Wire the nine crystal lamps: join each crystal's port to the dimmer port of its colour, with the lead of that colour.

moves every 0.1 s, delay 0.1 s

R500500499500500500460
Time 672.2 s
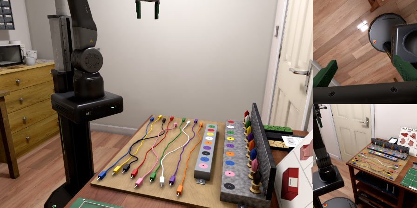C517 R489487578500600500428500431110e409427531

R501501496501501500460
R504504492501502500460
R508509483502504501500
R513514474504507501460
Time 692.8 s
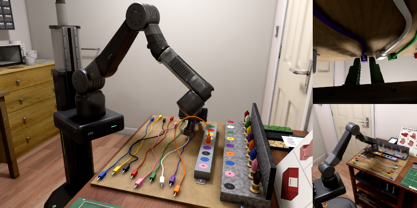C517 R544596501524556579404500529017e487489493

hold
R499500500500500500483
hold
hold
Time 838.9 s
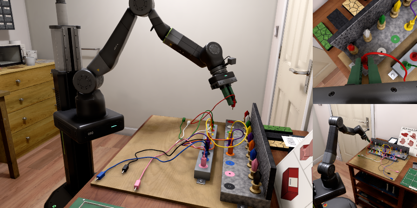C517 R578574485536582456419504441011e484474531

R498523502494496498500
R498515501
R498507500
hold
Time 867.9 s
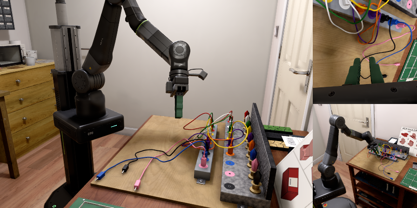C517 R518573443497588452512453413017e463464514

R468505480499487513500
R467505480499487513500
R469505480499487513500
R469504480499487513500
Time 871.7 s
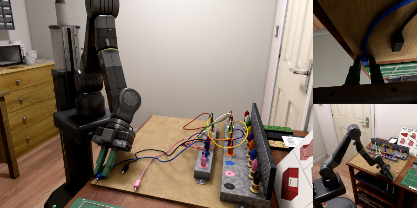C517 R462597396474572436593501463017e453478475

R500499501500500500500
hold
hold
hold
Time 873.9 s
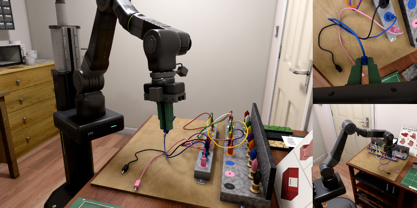C517 R510567409510599492577487437011e461473488

R542493504514506488500
R543495501514506488500
R543497496514506487500
R543499492514506487500
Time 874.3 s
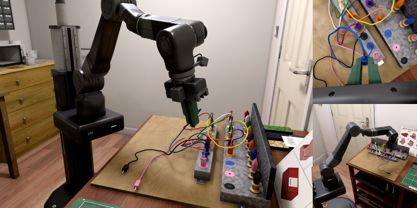C517 R529564411527596511569489428011e467481481

R542502490514506488500
R540506489514506488500
R531518490514507488500
R520531492514507488500
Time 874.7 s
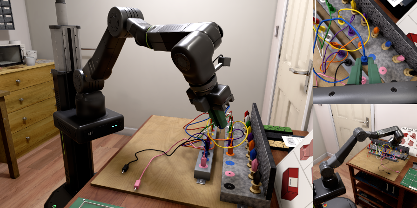C517 R548564407545585527561493421011e474496470

R509538495512506489500
R500539496510505491500
R497531498506503495500
R498520500
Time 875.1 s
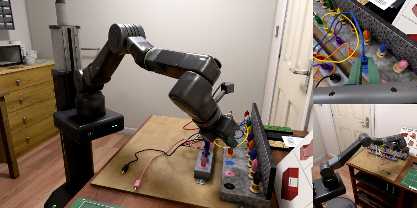C517 R554579405560570538553499415011e474508461

R500509501
R499503501
hold
hold
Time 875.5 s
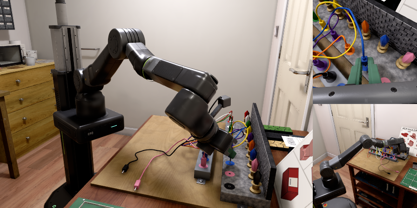C517 R554585404562569538553500415011e475511459

hold
R500499501
hold
hold
hold
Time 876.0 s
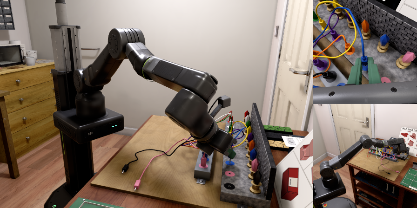C517 R554585404562569538553500415011e475511459

hold
R499500501
R499501501
R500503501
R500504501
R500506501
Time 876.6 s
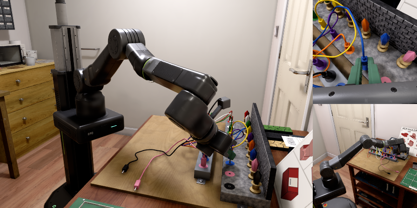C517 R554586404562569538553500415011e475511459

R499507501
R499505501
hold
hold
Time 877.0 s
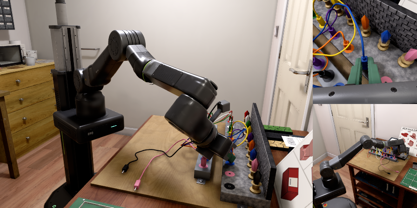C517 R554588404562569538553500415011e475512459

R499504501
R499507501
R499510501499500501500
R499511501499500502500
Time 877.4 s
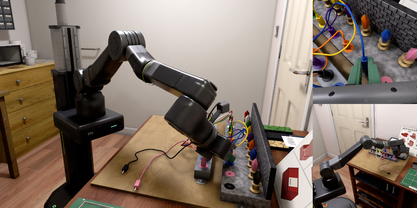C517 R554589404562568538553500415011e475513458

R499509500499500503500
R499511500
hold
hold
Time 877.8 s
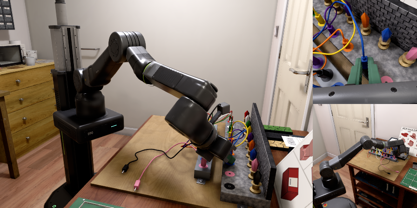C517 R554589404562569538553500415011e475514458

R499506501499501501500
R499501501500501500500
R499499501
hold
hold
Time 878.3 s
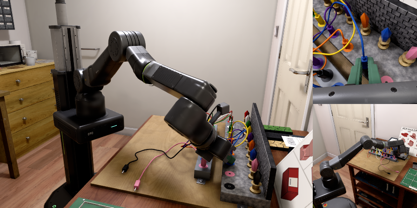C517 R554589404562568538552500415011e475513458

R499499501500500500510
R499499501500499500506
hold
hold
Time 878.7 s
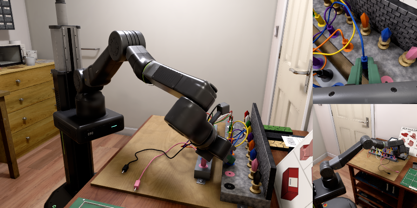C517 R554589404562568538552500415011e475513458

hold
hold
hold
hold
R499493500
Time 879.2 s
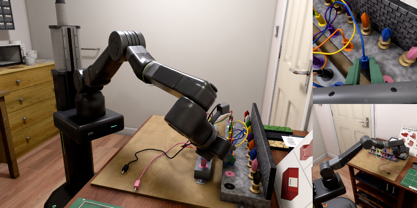C517 R553589404562569538553500415017e475513458

R497486499499500500500
R494477497496499503500
R492471497492496506500
R490467497488494508500
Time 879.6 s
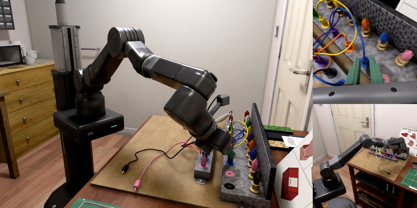C517 R552582403559572536554498416017e474510460

R487468498486494510500
R481471500485493511500
R475477502485493511500
R470486505485493511500
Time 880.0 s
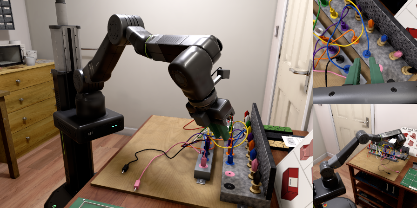C517 R545569402544586525563490423017e474500466

R467494507485493511500
R466501508486493511500
R467505509486493511500
R467508510485493511500
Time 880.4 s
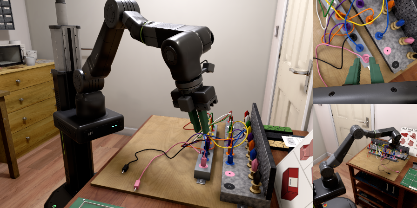C517 R531568405528596509573485433017e469487476

R467508510485493510500
R467508510485493510500
R467509509485494511500
R467509509485494511500
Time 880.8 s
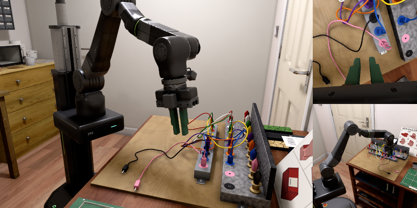C517 R516572409513599489582483445017e465476486

R467509509485493511500
R467509509485493511500
R467509509485494511500
R468511508485494511500
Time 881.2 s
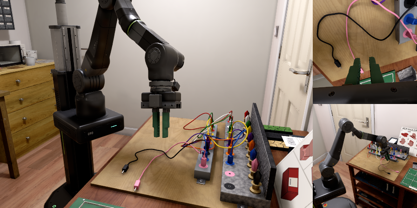C517 R502576413499594467589486457017e461470494

R468513506485493511500
R469515503485493511500
R470517501486493511500
R474519499486493510500
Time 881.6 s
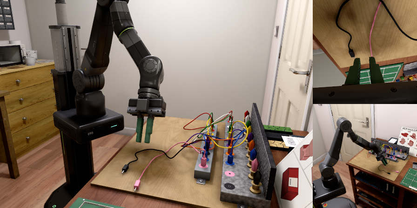C517 R488582415488584447595494469017e459467497

R478519498487494509500
R484515498491496506500
R491510498495497503500
R496504499
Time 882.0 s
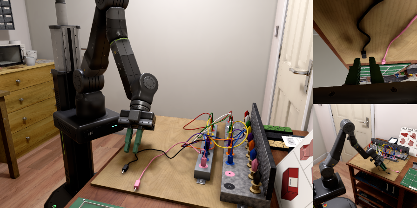C517 R480590414484573434597500476017e459470491

hold
hold
R499500499
R498503496
R497506491
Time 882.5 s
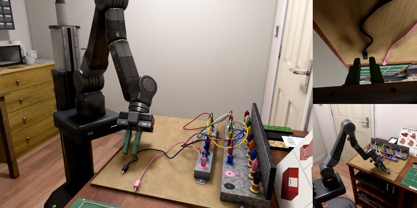C517 R480591414484572433597501477017e458471489

R497509487
R496510485
R496510486
R497507491
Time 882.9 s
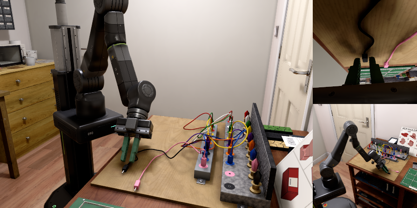C517 R478595408484572433597501477017e459475484

R498503494
hold
R500500500
R500500501500500500483
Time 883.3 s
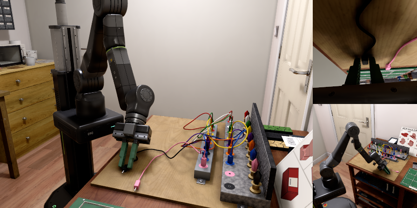C517 R478597405484572433597501477017e459477481

hold
hold
hold
hold
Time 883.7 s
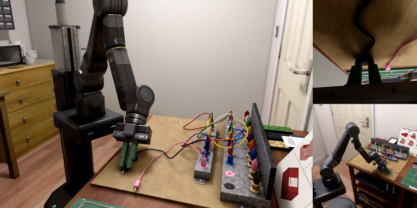C517 R478597405484572433597501477011e459477480

hold
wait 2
R502494500
R505488499501501499500
R510480497505504495500
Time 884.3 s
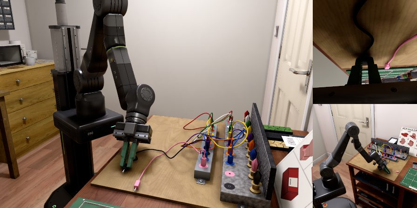C517 R478596405484573433597501477011e459476481

R514474495508507491500
R518471494510509489500
R522472494512509488500
R525475493513509488500
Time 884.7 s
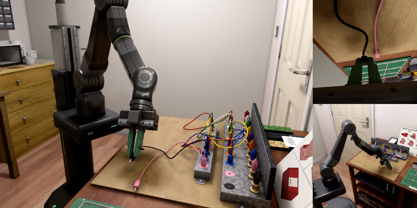C517 R485585402488582444594491466011e459472488

R527478492512509488500
R529481492512509488500
R530484491513509488500
R530487490513509488500
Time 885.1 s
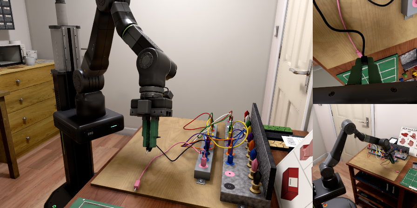C517 R498576398498592461586482452011e460472489

R530489490512509487500
R531490489512509487500
R531490489512508488500
R531491489512508488500
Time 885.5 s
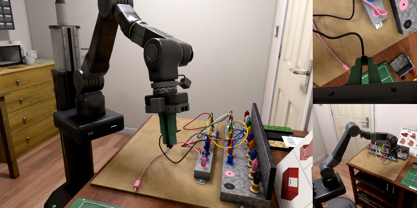C517 R511571393512597479574477437011e463478482

R530491489512509487500
R529492488512509487500
R529492488512509488500
R530491488512509488500
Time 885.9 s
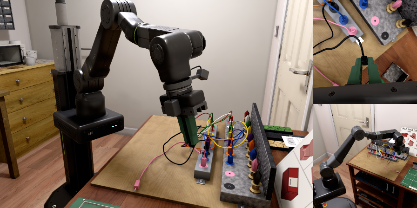C517 R525568388528596494561478424011e467488473

R530491488512509487500
R529492489512509487500
R529495489512509487500
R526503489512509487500
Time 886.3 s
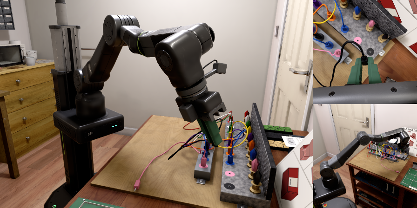C517 R538564382545589506546483413011e470501463

R522513490512509487500
R513522494512509487500
R504528497512508488500
R498530498511508489500
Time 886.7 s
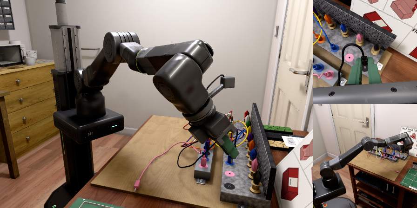C517 R546572378562577515531493405011e471514455

R497530499508507491500
R498524500504504495500
R499516501
R500508501
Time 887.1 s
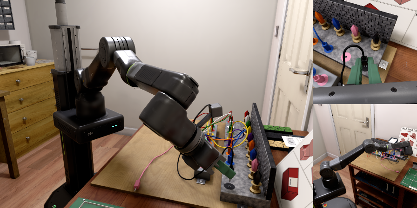C517 R545583377571568517523500403011e468517451

hold
hold
hold
R499501502501500500500
R499502502
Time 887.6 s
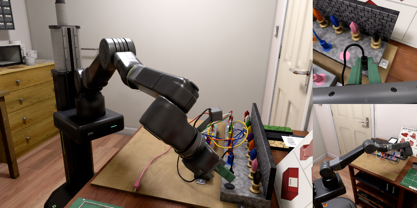C517 R545585377571568517523500403011e468518451

R499503502
R500504501
R500505501
R499507501
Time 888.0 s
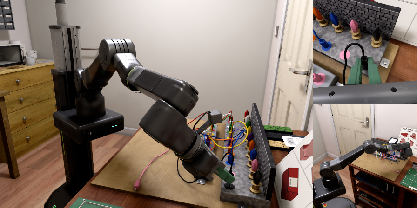C517 R545587377571568517523500403011e468519451

R499505501
hold
hold
R499504501
R499507501500500502500
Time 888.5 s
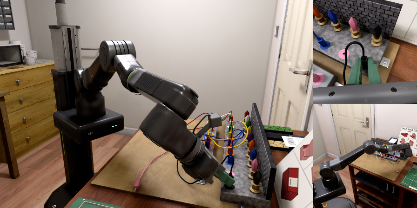C517 R546588377572568517523500403011e468520450

R499509501
R499510501499500503500
R498510501
R498512501500500503500
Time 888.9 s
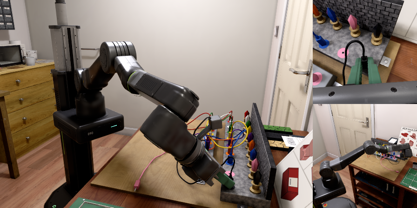C517 R546590377571568517523500403011e469521450

hold
R498511501
R499506502500500502500
R499501502500500501500
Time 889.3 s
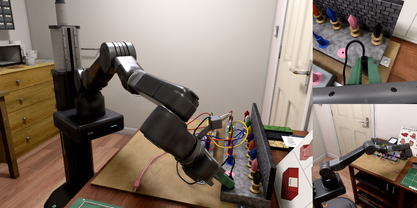C517 R546590377571568517523500403011e469522450

R499500502
hold
hold
R499500501500500500510
